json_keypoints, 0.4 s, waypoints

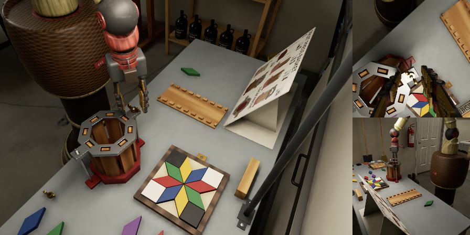R 546 -189 195, 0 1 -100, 59 81 1, 48. Base. Camera 908 -548 719, -33 57 -75, 84 53 3
{"arm": {"points": [546.5, -190.3, 315.3, 526.5, -216.9, 195.1, 566.5, -161.9, 195.5]}, "base": [0.0, 0.0, 0.000]}

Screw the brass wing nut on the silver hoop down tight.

{"arm": {"points": [546.2, -190.5, 315.2, 543.4, -203.4, 195.0, 549.0, -175.2, 195.3]}, "base": [-0.1, 0.1, 0.000]}
